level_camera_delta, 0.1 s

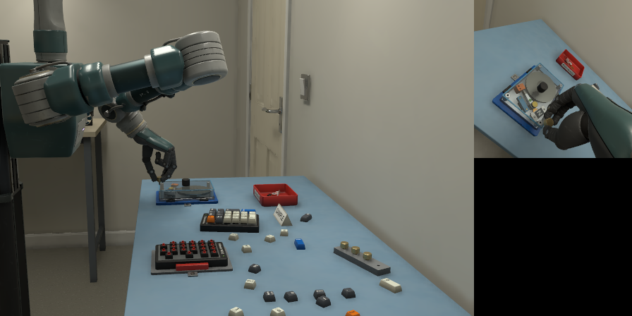R -204 319 1330, 1 100 0, 96 -1 28, 7, tips 15 34 124, 24 57 125, 6 55 125, -10 43 56, -22 42 51. Base. Camera 1246, 0 20 98, 100 -1 0

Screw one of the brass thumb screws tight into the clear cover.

R500504500500500500493t501508498i498494498m500498499r500500500l500500500 B500500500
